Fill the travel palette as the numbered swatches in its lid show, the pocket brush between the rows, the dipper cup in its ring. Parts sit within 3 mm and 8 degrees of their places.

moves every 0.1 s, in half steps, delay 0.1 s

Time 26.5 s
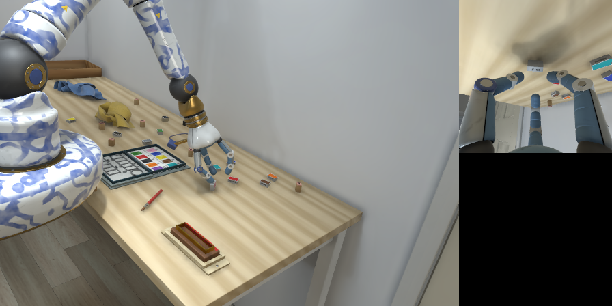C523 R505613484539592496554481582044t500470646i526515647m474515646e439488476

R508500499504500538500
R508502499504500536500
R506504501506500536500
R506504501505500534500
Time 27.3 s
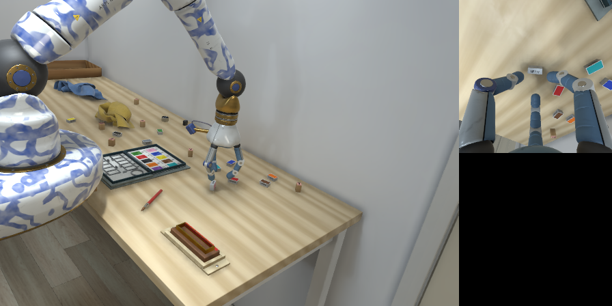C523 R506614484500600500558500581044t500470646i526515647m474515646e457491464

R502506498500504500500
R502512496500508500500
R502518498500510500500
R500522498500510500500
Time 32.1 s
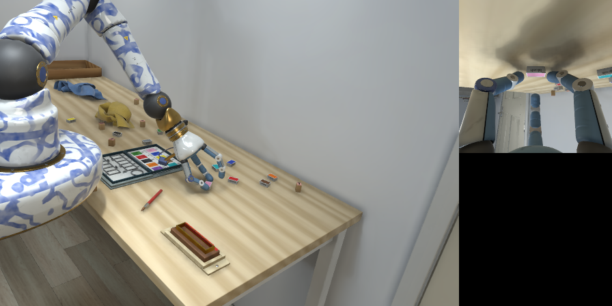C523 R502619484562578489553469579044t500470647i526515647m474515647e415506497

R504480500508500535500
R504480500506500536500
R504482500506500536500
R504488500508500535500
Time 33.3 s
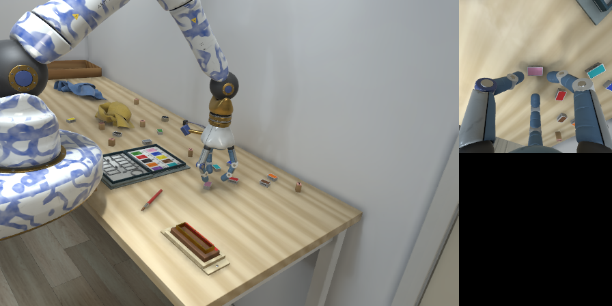C523 R503616484500600500564500577044t500470647i526515647m474515647e455491465

R500500500
hold
hold
hold
R500514500502500498500t500502499i497499499m503498499
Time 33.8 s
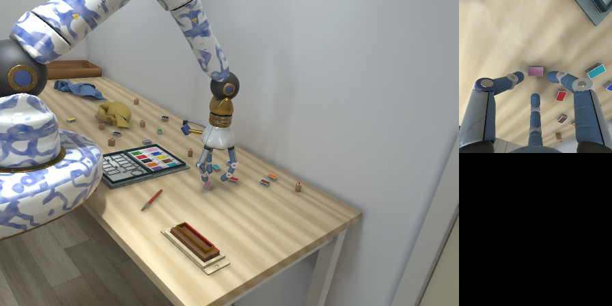C523 R503616484500600500564500577044t500470647i526515647m474515647e455491465

R502528500504500496500t500503499i497498499
R502528500t500502499i498499499m502499499
R500522500t500502500i498499500m502499500
R500514500t500503501i497499501m503498501
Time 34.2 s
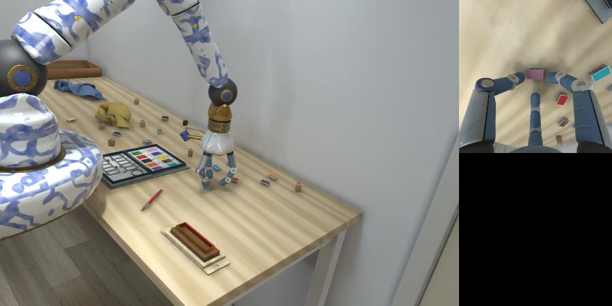C523 R503621484501600501564498577039t500472646i524514646m476513646e457494466

R500508500
R500504500t500501500i500500501m500501500
Rt500502499i497498499m503498499
hold
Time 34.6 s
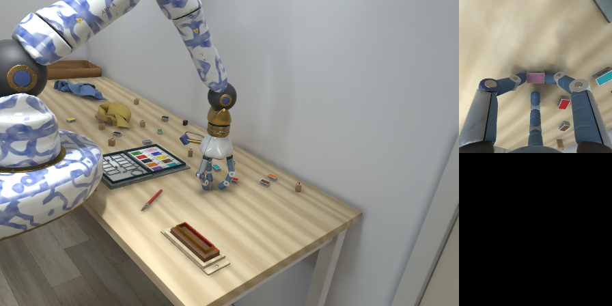C523 R503623484502600501564498577035t500474647i522513647m478512647e458495466

Rt500503500m503498499
R500498498
R500486500
R496470500500502500500t500502499
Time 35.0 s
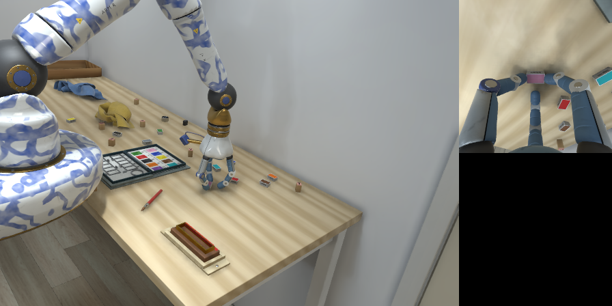C523 R503622484502600501564498577031t500475647i521513646m481511646e457494466

R483456506500508500500
R467452513500514500500
R444458522498518500500
R424466528498520500500
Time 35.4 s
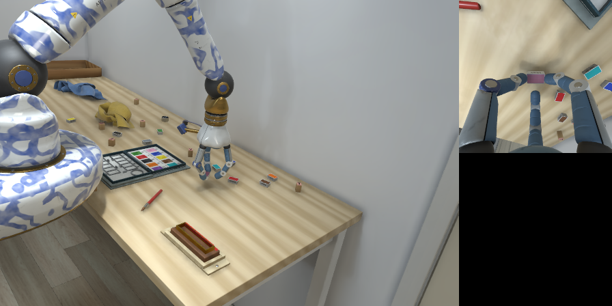C523 R498613486502600501570498572031t500476646i521513646m481510646e448486466

R413480531500522502500
R407494534500522502500
R405500536498522502500
R405500536498522500500
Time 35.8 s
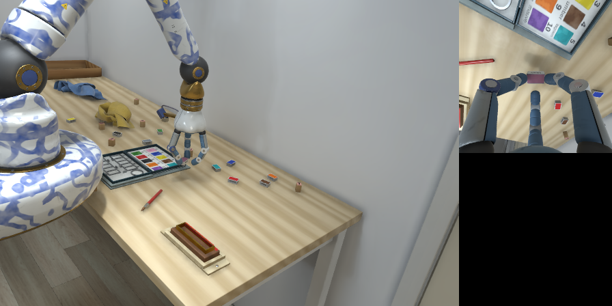C523 R478610493502600501581498559031t500476646i521513646m481510646e435481470

R405500534498524500500
R405498534500522502500
R405498534500522502500
R407500534500522502500i499497499
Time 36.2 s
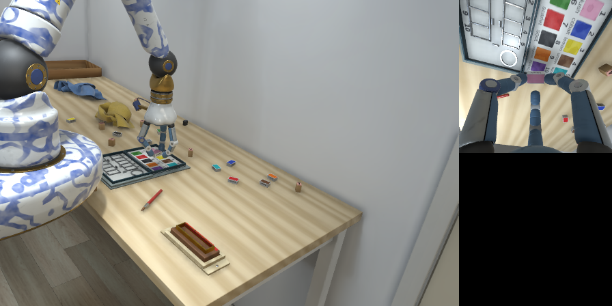C523 R457610501501600500590499544031t500476646i521513646m481510646e421479473

R409502534500522502500
R413504533500522500500
R426510526500518500500
R442518520500514502500
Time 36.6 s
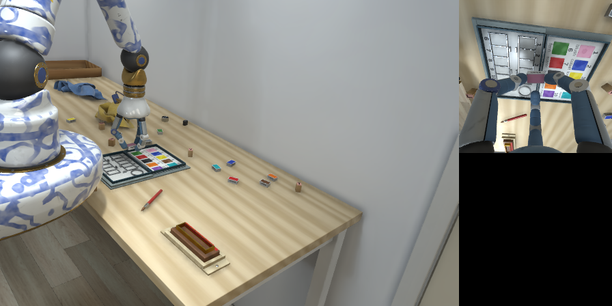C523 R437611508501600500596499529031t500476646i521513646m481510646e408479476

R465526514500510502500
R483526508500506500500
R494516503
R498504500
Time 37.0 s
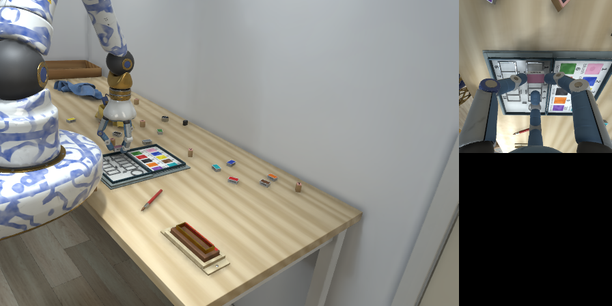C523 R430616510501600500597499522031t500476646i521513646m481510646e406482480

R500500498500500502500
hold
hold
R500508502500502500500
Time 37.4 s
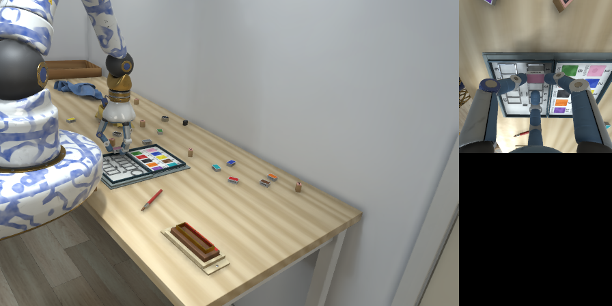C523 R430616510500600500597500522031t500476646i521513646m481510646e407482480

R498516502500504500500
R498520502
R500518502
R500512500
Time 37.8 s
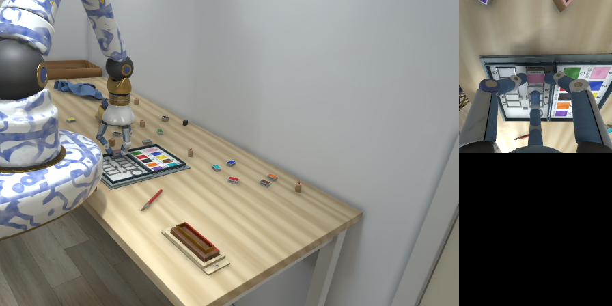C523 R430620511500600500598500521031t500476646i521513646m481510646e408485482

R500508498
hold
hold
hold
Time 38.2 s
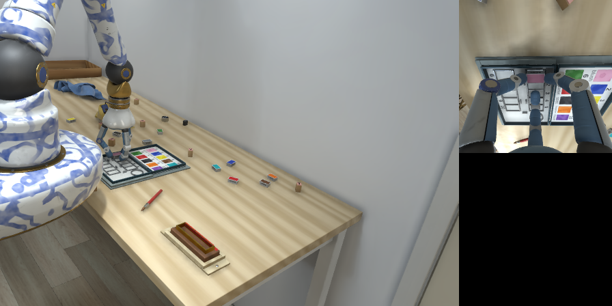C523 R430621511500600500598500521031t500475646i521513646m481510646e408486483

Rt500501500i499499500
Rt500501500i500499500
Rt500499500i501500500m499501500
Rt500498500i502501500m498501500
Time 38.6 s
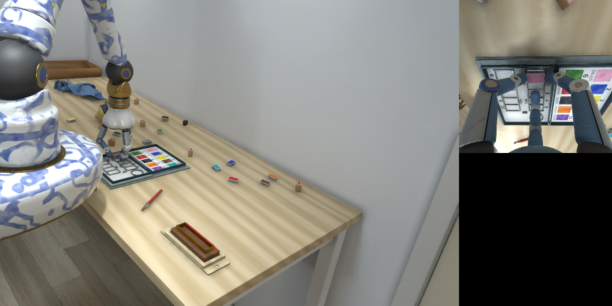C523 R430621511500600500598500521032t500475647i522513646m481510646e408486483

Rt500498500
Rm498501500
Ri502501500
Ri502502500
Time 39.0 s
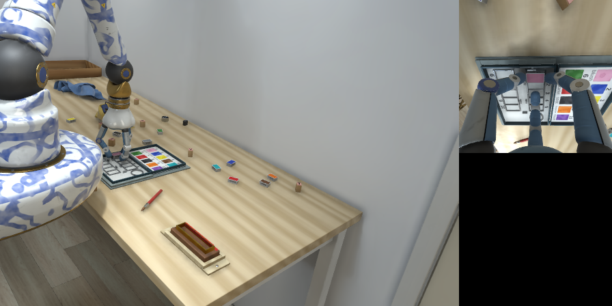C523 R430621511500600500598500521035t500473647i522513646m479512646e408486483

Ri503502500
hold
hold
R502484500i503503501
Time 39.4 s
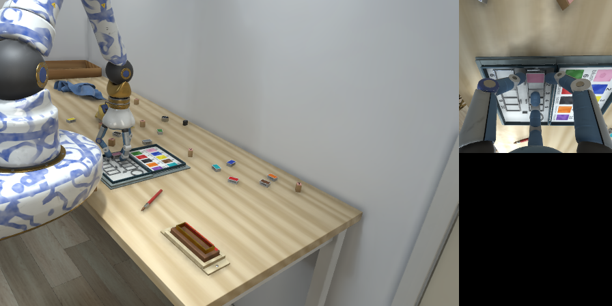C523 R430621511500600500598500521036t500473647i523513645m479512646e408486483

R504468502t500498500i505504501m498501500
R520460502500498500500t500497500i503502501m496502501
R541458506500496500500i501500501m496503501
R567468509500494500500i500499500
